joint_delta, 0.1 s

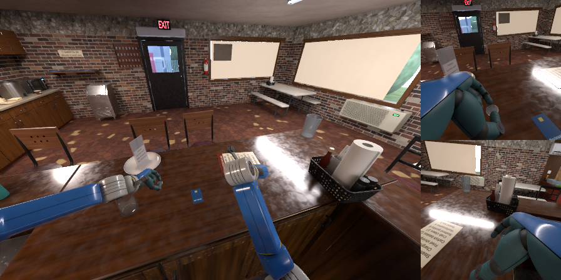R joints 26 0 -17 117 -41 -114 93, 574 -170 1238, 57 7 -82, 13 -99 0, 49, tips 15 1 126, 15 86 121, 6 43 74. L joints 39 76 -57 114 -148 34 -75, 597 231 1160, 24 -56 -80, -94 -34 -4, 10, tips 18 -27 107, 18 -61 109, 6 -44 66. Torso joints 860. Base. Head 0 31. Camera 144 1 1673, 85 0 -52, 0 -100 0

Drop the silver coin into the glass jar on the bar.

R491487445453499519563496t500502498i500496493m500500500 L451579531534462491578496t499499498i501504498m500500502
